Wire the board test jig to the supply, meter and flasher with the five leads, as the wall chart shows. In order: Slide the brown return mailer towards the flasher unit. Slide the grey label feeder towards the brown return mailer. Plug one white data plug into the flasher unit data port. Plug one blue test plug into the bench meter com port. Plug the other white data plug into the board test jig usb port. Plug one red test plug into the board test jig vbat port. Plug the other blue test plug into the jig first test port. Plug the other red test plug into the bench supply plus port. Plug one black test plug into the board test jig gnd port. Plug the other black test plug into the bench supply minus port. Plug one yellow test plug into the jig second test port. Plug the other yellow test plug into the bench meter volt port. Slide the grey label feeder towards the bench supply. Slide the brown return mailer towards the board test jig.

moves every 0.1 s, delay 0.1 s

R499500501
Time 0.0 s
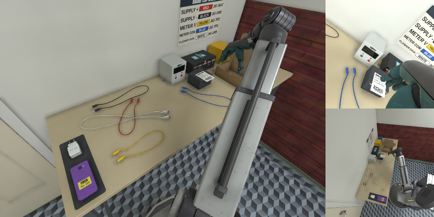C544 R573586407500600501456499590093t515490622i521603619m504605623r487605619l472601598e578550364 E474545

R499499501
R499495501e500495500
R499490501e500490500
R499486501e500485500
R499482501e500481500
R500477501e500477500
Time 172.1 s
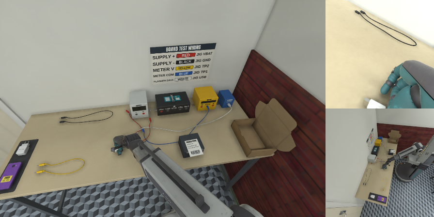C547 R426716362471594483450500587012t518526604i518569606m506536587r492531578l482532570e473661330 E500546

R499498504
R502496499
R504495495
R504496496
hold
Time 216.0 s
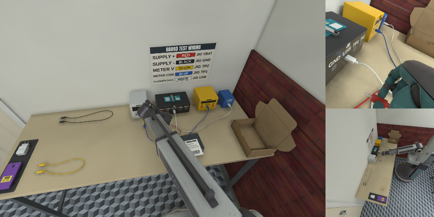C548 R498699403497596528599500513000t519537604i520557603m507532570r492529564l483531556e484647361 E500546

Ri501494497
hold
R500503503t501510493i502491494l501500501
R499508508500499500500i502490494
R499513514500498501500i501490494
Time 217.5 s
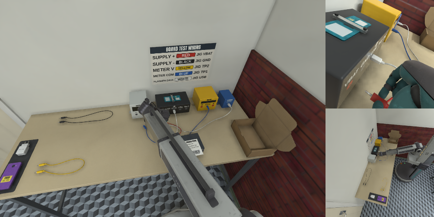C548 R495708417495596527599500517000t520537604i519557604m507532570r492529564l483531556e482655374 E500546

hold
R500500504500497500500
R499500507499493500500
R499499508499492500500
R499499509500493501500
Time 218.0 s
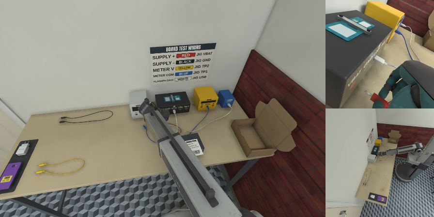C548 R495708419494596527598500522000t520537604i519557604m507532570r492529564l483531556e482655374 E500546

R500500509500495501500
R500500508
R500500507
R500500506
R500499505
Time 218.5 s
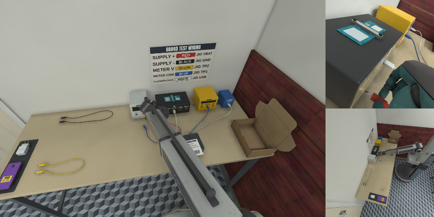C548 R494708423492596526596501529000t520537603i519557604m507532570r492529564l483531556e483655377 E500546

R500499504
hold
hold
hold
R500500503
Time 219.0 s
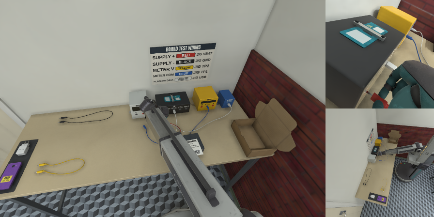C548 R494708424491596526596501529000t520537603i519558604m507532570r492529564l483531556e483655378 E500546

R499500505
R499500506t499511492i502490494
R499501506t500513491i503488493
R499501507t500515489i503486491
R499500507500500500500t501517487i504484489
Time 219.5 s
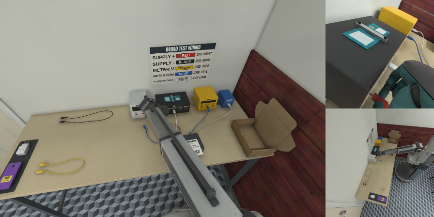C547 R493708426492596526596501529000t519537603i519558604m507532570r492529564l483531556e482655380 E500546

R498500507t502519485i504482487
R498501508t503521483i505481486
Ri504482487
hold
hold
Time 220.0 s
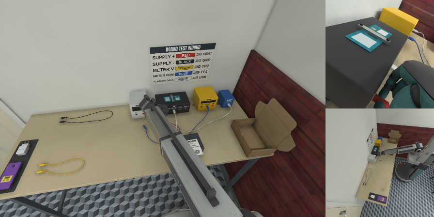C547 R493708428492596526596501528000t518538604i519557603m507532570r492529564l483531556e482655382 E500546

hold
R500501502
R501501500
R501501499
R501501499
R501500499
hold
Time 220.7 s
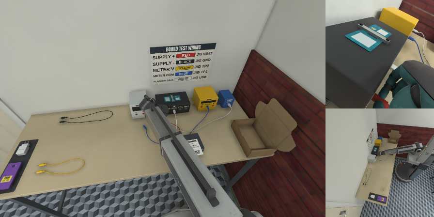C548 R493708427492596526596501529000t519538604i519557603m507532570r492529564l483531556e482655381 E500546

hold
R501500500
R501500501t502517486i503486491
Rt501506496i501495497r500500499
Rt500499500i500501500r500500499l500500499
Rr499500500l499500500
Rt500499500r499500500l500500501
Rt500499500i500501500r500500501l501500501
Rt500497500i500502500r501500500l501500500
Rt500495500i499504501
Rt500495500i499504501r500500499
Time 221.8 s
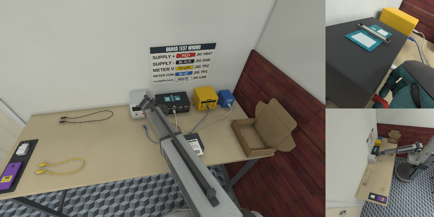C548 R493708428492596526596500529000t519535604i519560604m507532570r493529564l483531556e482655381 E500546

Rt500498500i500502501m500500504r499500503l500500502
R501499500t499501499m500501508r499499505l500500508
R501493499m500501511r499501509l500500506
R501487498t499499500i499502500m500502511r500501506l500501506
R502484494t499497500i499503500m500503508r500501504
